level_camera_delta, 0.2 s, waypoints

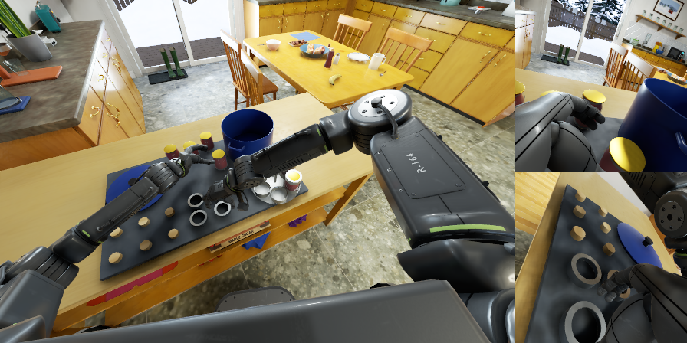R -120 532 274, -1 100 0, -100 -1 7, 65, tips 13 1 104, 20 78 106, 5 78 105, -8 34 55, -18 33 50. L -184 483 459, 74 50 44, 51 0 -86, 67, tips 13 0 104, 20 -79 105, 5 -79 105, -8 -34 55, -18 -33 50. Base. Camera 582, 0 79 62, 100 0 0

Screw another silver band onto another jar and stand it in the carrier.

R501509500500500500499t500502500i500500500m500499500r500501500l500500500 L504506502500500500501t500500500m500500500r500500500l500500499 B500500500
